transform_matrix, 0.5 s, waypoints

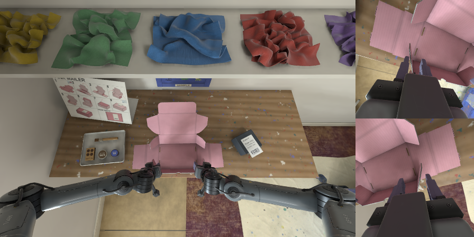R 269 -126 97, 38 7 -92, -13 -98 -13, 57. L 264 123 96, 33 -6 -94, 18 -98 12, 31. Base. Camera 216 0 937, 36 0 -93, 0 -100 0
right matrix: 0.915 -0.129 0.382 0.269 -0.167 -0.983 0.069 -0.126 0.367 -0.127 -0.921 0.097; gripper: 0.057
left matrix: 0.927 0.181 0.329 0.264 0.210 -0.976 -0.055 0.123 0.311 0.120 -0.943 0.096; gripper: 0.031
base: 0.000 0.000 0.000

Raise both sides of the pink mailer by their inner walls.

right matrix: 0.965 0.035 0.260 0.301 -0.031 -0.969 0.247 -0.192 0.260 -0.246 -0.934 0.121; gripper: 0.070
left matrix: 0.995 0.058 0.084 0.290 0.076 -0.969 -0.233 0.191 0.068 0.238 -0.969 0.121; gripper: 0.071
